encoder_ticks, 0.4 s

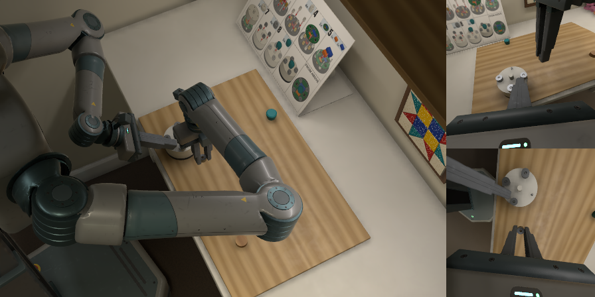R joints 73 34 -89 122 -106 90 7, 472 -121 93, -1 0 -100, 99 -17 0, 19. L joints 55 20 -110 138 -8 -100 92, 433 -24 72, 73 -31 -61, -39 -92 0, 0. Torso joints 774. Base. Camera 34 -846 1534, 30 42 -86, 79 -61 -2
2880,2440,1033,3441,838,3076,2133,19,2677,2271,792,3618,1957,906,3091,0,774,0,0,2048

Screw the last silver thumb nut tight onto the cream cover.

2908,2358,1006,3373,853,3056,1917,13,2676,2272,792,3614,1963,911,3092,0,775,0,0,2048
